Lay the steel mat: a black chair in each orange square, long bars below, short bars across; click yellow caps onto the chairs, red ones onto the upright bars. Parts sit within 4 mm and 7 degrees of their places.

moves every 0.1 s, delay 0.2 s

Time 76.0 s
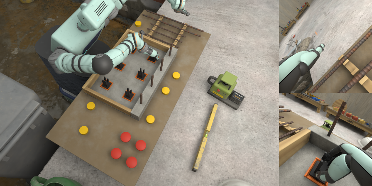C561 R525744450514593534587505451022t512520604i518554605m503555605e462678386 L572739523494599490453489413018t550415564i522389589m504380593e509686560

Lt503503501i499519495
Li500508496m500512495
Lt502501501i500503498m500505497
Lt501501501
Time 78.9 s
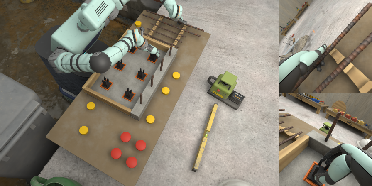C561 R525735449514593534587505451045t512510605i518567606m503567606e458672385 L570752519495599491453490412000t551418566i519442583m504447582e512688558

R477476471498495500500 Li500504497m500503496
R471482463497492501500 Lt497499499i500504497m500503496
R468487459497490502500 Li500504497m500503496
R466491457496489502500 Li500503497m500503496
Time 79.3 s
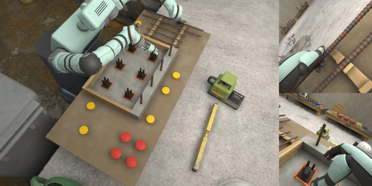C561 R517723439512594533590504456066t512500605i518578606m503578606e446667372 L570752519495599491453490412000t547417565i519447579m504451577e512688558

R466495456496488501500 Li500503497m500502496
R466498456496487501500 Li500503497m500502496
R465499456495487501500 Li500503497m500502496
R465501456494486501500 Li500503496m500502496
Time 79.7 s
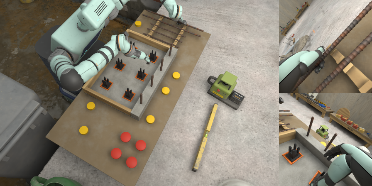C561 R503720420506595529596503472066t512500605i518578606m503578606e427673354 L570752519495599491453490412000t546416565i519451576m504454572e512688558

R465502457494486501500 Lm500502496
R465503457495486501500 Li500502496m500502496
R465504457495485501500 Li500502496m500501496
R465506457494485500500 Lm500501496
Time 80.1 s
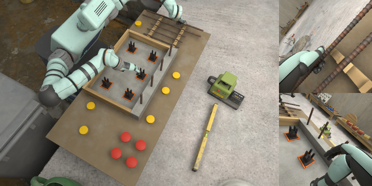C561 R488721401500598522600502492066t512500605i518578606m503578606e404682344 L570752519495599491453490412000t546416565i519455572m504456568e512688558

R465507457494485500500 Li500502496m500501496
R465508458495485500500 Lt501500501i500502496m500501496
R465508458495486499500 Lt503501501m500501496
R465509458495486499500 Lt506502502i500501496m500501496
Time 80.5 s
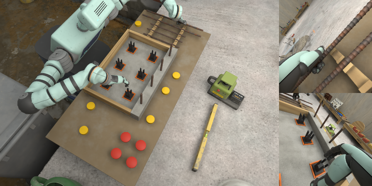C561 R473724382497599514599501515066t512500605i518578606m503578606e381690344 L570752519495599491453490412000t545416565i519457567m504457564e512688558

R464511458495486499500e466512511 Lt507503502i500501496m500501496
R464512459496487499500e470513511 L499497500
R464512459496488499500e475512511 Li500501496m500500496
R464514459496489499500 Lt502502501m500500496
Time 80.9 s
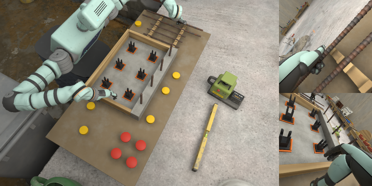C561 R458729363498600507594500535066t512500605i518578606m503578606e363695349 L570752519495599491453490412000t551418566i519459563m504459560e512688558

R464515460497490499500 Li500501496
R465515463497492499500 Lm500500496
R468515466497495499500 Li500500497
R474514472498497500500e495506503 Li500500497m500500497
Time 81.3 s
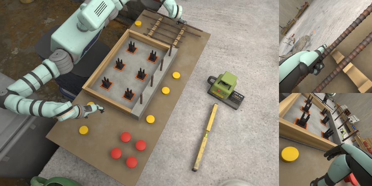C561 R443735345500600502587499550066t512500605i518578606m503578606e354699355 L570752519495599491453490412000t553419566i519460560m504459557e512688558

R480512479 Li500500497m500500497e502496495
R487509487 Li500500497
R492506493 Li500500497m500499497
Li500500497m500499497
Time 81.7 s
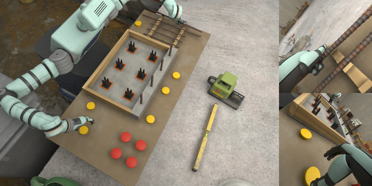C561 R433742334501600500585499553066t512500605i518578606m503578606e351701356 L570752519495599491453490412000t553419567i519461557m504459554e512687557

Li501500497
Li501500497m500499497
Li500500497m500499497
Li500500497m500499497
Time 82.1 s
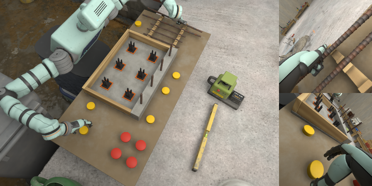C561 R432743333501600500585499553066t512500605i518578606m503578606e351701357 L570752519495599491453490412000t554419567i519461554m504459553e512687557

Li500499497m500499497
R499499501 L499497501i500499497m500499497
Li500499497m500499497
L499497501i500499497m500499497
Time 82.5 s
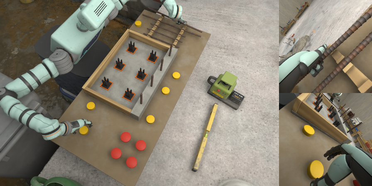C561 R432743333501600500585500553066t512500605i518578606m503578606e351701357 L570752519495599491453490412000t554419566i519462552m504459551e512687557

Lm500499497
Li501499497m500499497
Lm500499497
L499495501i500499497m500499497
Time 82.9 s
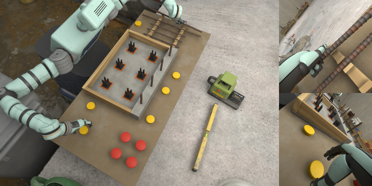C561 R432743333501600500585500553066t512500605i518578606m503578606e351701357 L570751519496599491453490412000t554419566i519462550m504460550e512687557

L499491501m500499497
L498485498m500499497
L497478492m500499497
L495472483500502500500
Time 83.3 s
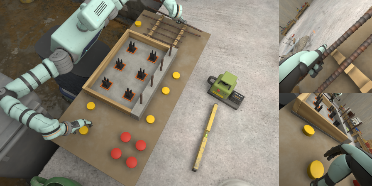C561 R432743333501600500585500553066t512500605i518578606m503578606e351701357 L570749519496599491453490412000t554419566i519462548m504461548e511686558

L492468474500506500500m500499497
L490467466501509501500
L488467460501512501500m500499497
L486468457500514500500
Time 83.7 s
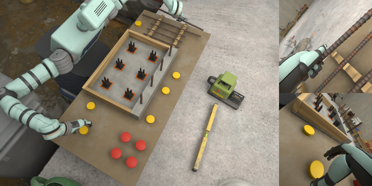C561 R432743333501600500585500553066t512500605i518578606m503578606e351701357 L567738510495599491447490416000t554419566i519462547m504462547e512682553

L483470456500515500500
L481472456500517501500
L480474456499517501500
L477477457499518501500
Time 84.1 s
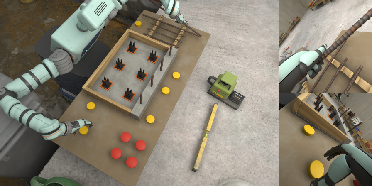C561 R432743333501600500585500553066t512500605i518578606m503578606e351701357 L561725490494600493430491429000t554419566i519462547m504462546e514674543

L474480458500518501500
L471483459500518501500
L468487460500519500500
L464492463499519501500
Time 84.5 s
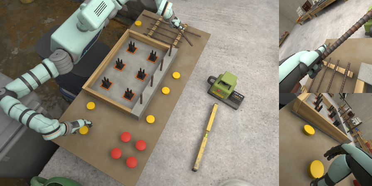C561 R432743333501600500585500553066t512500605i518578606m503578606e351701357 L551716471491599495414490451000t554419566i519462547m504462546e514668533

L462496466499519501500
L459500469500519501500
L456503471500518501500
L454506473499518501500
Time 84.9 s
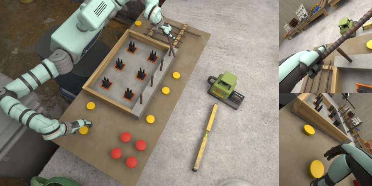C561 R432743333501600500585500553066t512500605i518578606m503578606e351701357 L535714454490599498403490478000t554419566i519462547m504462546e513665524

L453509476499518501500
R500498502 L452511478500518501500
L452512480500517501500
L452514482500516501500
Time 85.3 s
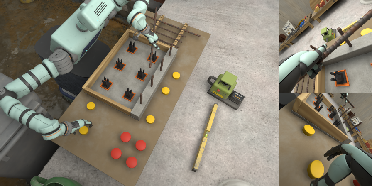C561 R432743333501600500585500553066t512500605i518578606m503578606e351701357 L514718442489599501401489505000t554419566i519462547m504462546e512663514

L451515483500514501500
L451516484499513501500
L451517485499511501500
L453518487500507501500e488503460
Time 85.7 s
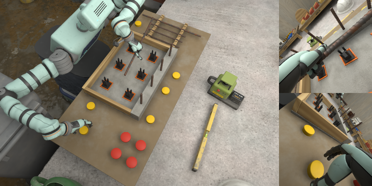C561 R432743333501600500585500553066t512500605i518578606m503578606e351701357 L493725434490599504405489528000t554419566i519462547m504462546e509661501

L456519488500503501500
L464518491
L472516494
L481512496499500500500
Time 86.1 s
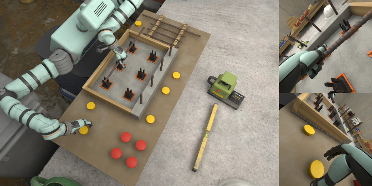C561 R432743333501600500585500553066t512500605i518578606m503578606e351701357 L473734427489599505408488537000t554419566i519462547m504462546e502661484

L489509498
L495505500
hold
hold
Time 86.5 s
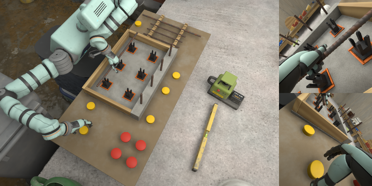C561 R432743333501600500585500553066t512500605i518578606m503578606e351701357 L466740425489599504408488537000t554419566i519462547m504462546e498662478

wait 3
L500498501
hold
L500498502
L500498502
hold
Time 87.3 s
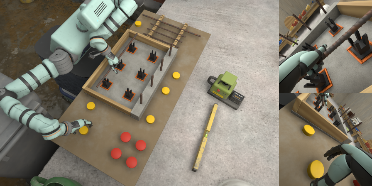C561 R432743333501600500585500553066t512500605i518578606m503578606e351701357 L466741425489599504408488537000t554419566i519462547m504462546e498662478

L500498501
L500502501
L501506502501499499500
L500509502
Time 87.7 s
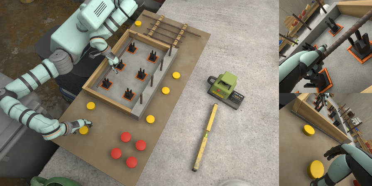C561 R432743333501600500585500553066t512500605i518578606m503578606e351701357 L466741425489599504408488537000t554419566i519462547m504462546e498662477

L500511501
L500512501
L500513502
L499511502
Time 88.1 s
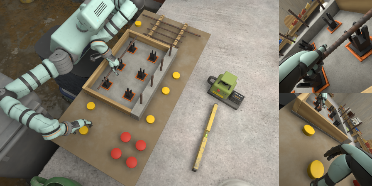C561 R432743333501600500585500553066t512500605i518578606m503578606e351701357 L466747426489599505407488536000t554419566i519462547m504462546e498665474

L499507501
L500504501
L500502501e506507498
hold
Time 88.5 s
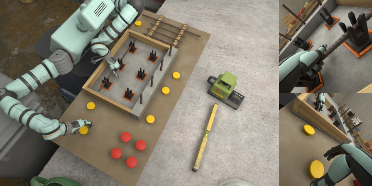C561 R432743333501600500585500553066t512500605i518578606m503578606e351701357 L466752426489599505407488536000t554419566i519462547m504462546e499667472

hold
L498498502500500500500i501499498m500499497
Li500501507m500502508
L497496502i500494527m500495530
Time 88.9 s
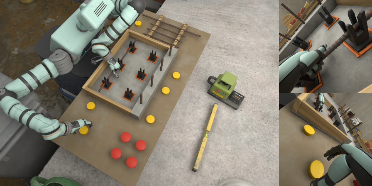C561 R432743333501600500585500553066t512500605i518578606m503578606e351701357 L466752426489599504407488536000t554419566i519462547m504462546e499668472

L497493502i500476539m500471546
L498494502i502466535
L499494502i503472519m501474519
L500494501i500485505m499484506
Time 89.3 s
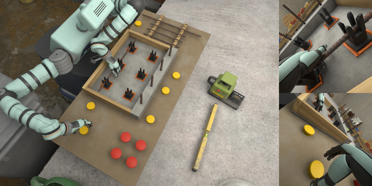C561 R432743333501600500585500553066t512500605i518578606m503578606e351701357 L465751426489599505407488536000t554420567i520447583m505446588e499667472

L501495501m499488503
L501493501
L500489501m500496500
L499481501m500501500
